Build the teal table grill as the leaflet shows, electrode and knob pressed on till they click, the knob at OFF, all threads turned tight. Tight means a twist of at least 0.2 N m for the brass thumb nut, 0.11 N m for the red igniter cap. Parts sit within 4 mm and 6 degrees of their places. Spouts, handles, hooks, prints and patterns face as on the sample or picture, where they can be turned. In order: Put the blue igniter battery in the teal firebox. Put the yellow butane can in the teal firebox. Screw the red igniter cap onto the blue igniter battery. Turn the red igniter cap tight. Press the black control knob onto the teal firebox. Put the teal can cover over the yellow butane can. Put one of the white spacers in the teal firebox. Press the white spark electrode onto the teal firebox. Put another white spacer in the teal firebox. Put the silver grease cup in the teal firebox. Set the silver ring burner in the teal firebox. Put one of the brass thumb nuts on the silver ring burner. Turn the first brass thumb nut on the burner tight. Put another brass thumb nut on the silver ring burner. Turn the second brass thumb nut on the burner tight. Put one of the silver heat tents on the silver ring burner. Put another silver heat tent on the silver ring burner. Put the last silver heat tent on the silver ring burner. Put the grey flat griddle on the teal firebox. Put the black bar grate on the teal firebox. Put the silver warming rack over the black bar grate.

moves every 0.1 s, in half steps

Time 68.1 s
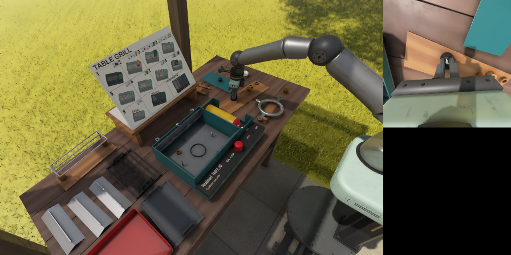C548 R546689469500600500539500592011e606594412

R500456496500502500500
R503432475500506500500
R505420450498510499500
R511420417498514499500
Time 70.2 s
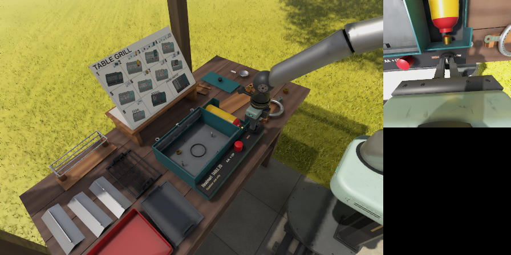C548 R554668394500600500566500575011e623557369

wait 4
R500502500
R501506498500502500500
R501510498
R501512498
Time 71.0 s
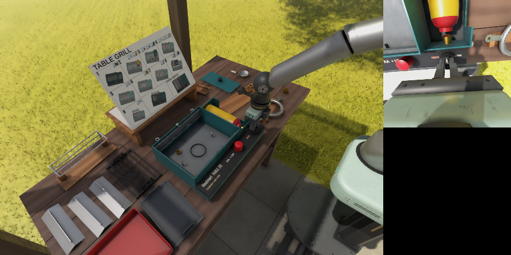C548 R554670394500600500567500574011e623557369

R500512500
R498510499
R500510500
R500510500
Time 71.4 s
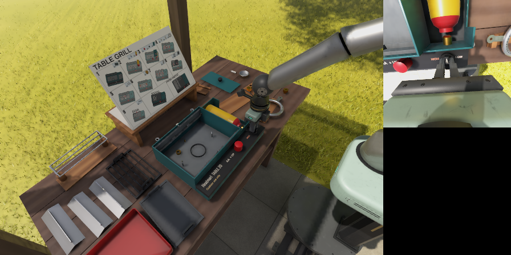C548 R554672394500600500567500574011e621558369

R500508500
hold
hold
R500506500
R500512500
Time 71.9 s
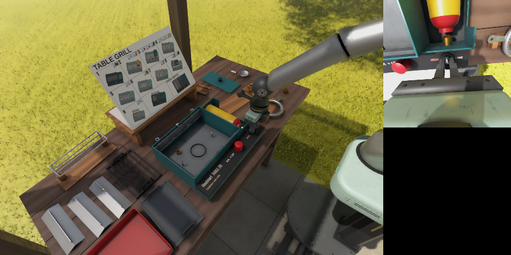C548 R554673394500600500567500574011e621558370

R500516500
R500522500
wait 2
R501516498
R501510498
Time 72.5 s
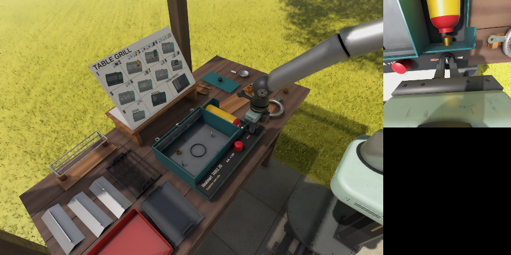C548 R554673394500600500567500574011e621558369

R500504500
R500502500
R500500500
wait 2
R500506500
R500510500
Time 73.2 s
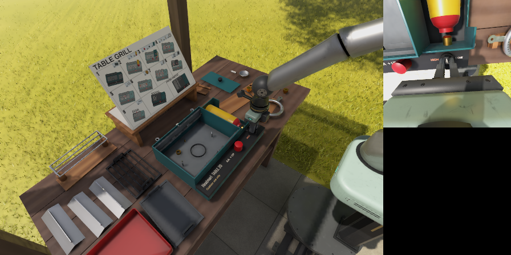C548 R554673394500600500567500574011e621558370

R500516500
R500522500
R502526501
R502530501
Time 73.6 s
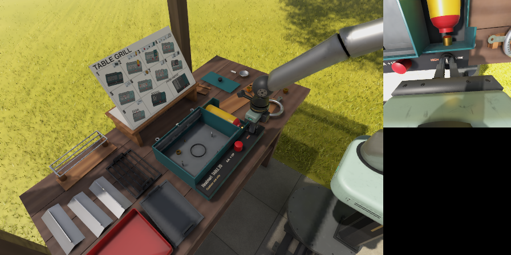C548 R554673394500600500567500574011e621558370

hold
R500528500
R500520500
R500512500
R500506500
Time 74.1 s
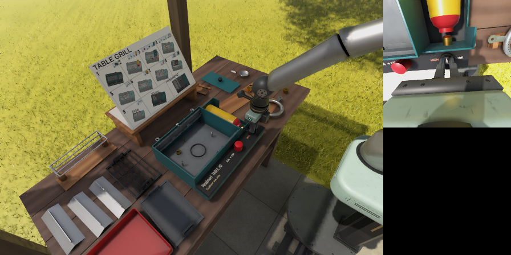C548 R554673394500600500567500574011e621558370

R500500500
R500498500
hold
hold
R500498500500500500513
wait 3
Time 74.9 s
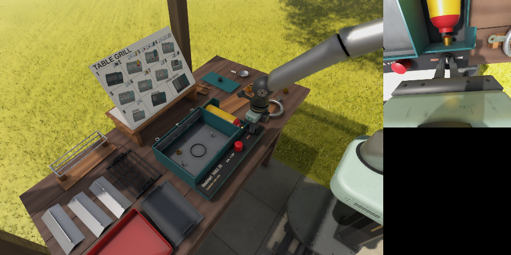C548 R554673394500600500567500574011e621558370

hold
hold
hold
hold
R500490500
